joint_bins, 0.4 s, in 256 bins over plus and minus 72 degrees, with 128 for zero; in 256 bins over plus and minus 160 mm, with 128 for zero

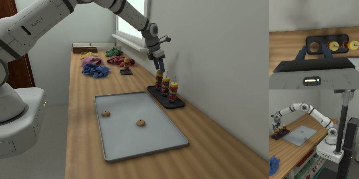R joints -18 47 72 -11 40 -156, 773 207 143, 38 0 -93, 2 -100 1, 54. Torso joints 543. Base. Camera 334 -575 412, 31 85 -42, 94 -33 4

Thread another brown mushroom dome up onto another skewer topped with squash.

130 114 150 116 124 157 126 128 128 128 128
